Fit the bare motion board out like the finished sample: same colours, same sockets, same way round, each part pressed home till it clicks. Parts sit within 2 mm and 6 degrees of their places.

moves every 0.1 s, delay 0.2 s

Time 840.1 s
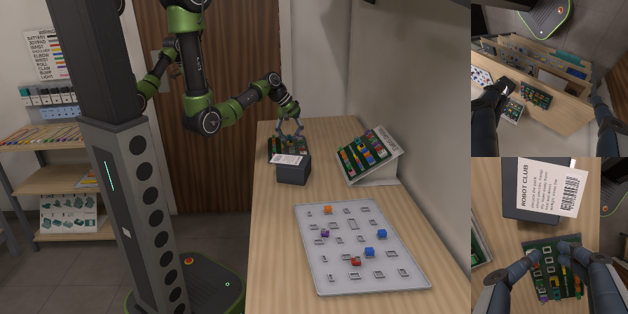C526 R542634558499600502402499519024t500479645i512520647m488520647e463587502 L444600639537588469494535593126t500575645i512426647m488426647e382587578

R529503420499523501500
R528511420499523501500
R527520420499523500500
R525529420499523500500
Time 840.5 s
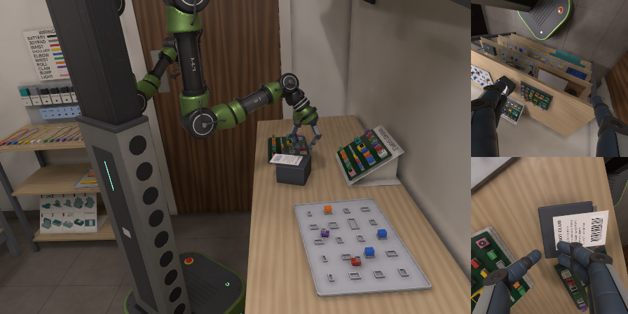C526 R553633531498600502411497545024t500479645i512520647m488520647e460587502 L444600640537588469494536593126t500575645i512426647m488426647e382587578

R523533420499523500500
R522528419499523500500
R520520419500523500500
R519511420500523500500
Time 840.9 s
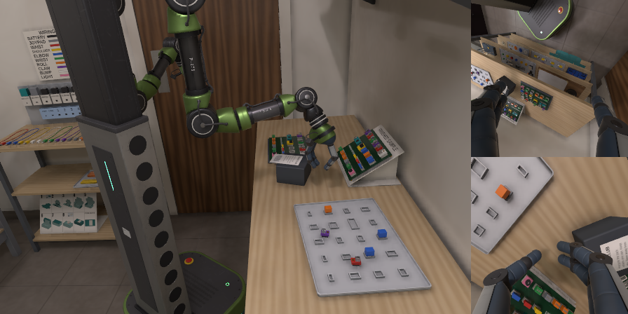C526 R562641503498600503426496568024t500479645i512520647m488520647e464587504 L444600640537588469494535593126t500575645i512426647m488426647e382587578

R517505420500523500500
R516502420499523500500
R514501419499523500500
R512501420499523500500
